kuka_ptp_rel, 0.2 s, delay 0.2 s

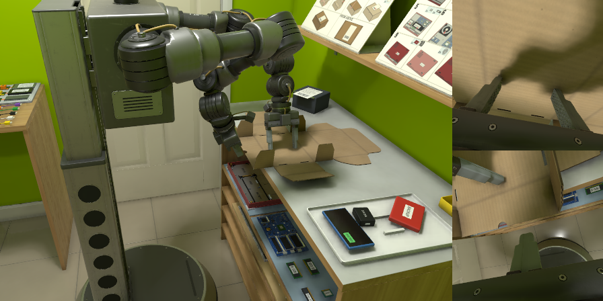R joints 95 -16 -131 137 -76 -47 71, 350 -48 37, 43 17 -89, -4 -98 -21, 0. L joints 85 9 -109 85 -51 2 74, 521 -12 17, -1 -34 -94, 100 -4 0, 80. Torso joints 724. Base. Camera 15 -1040 633, 25 84 -49, 96 -27 1

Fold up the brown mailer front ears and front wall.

R: PTP_REL {A1 -3.40, A2 3.29, A3 -0.46, A4 -3.99, A5 2.52, A6 -1.95, A7 -7.74}
R: GRIP(0.1)
L: PTP_REL {A1 0.01, A2 0.13, A3 0.02, A4 0.26, A5 0.03, A6 -0.15, A7 0.07}
L: GRIP(80.1)
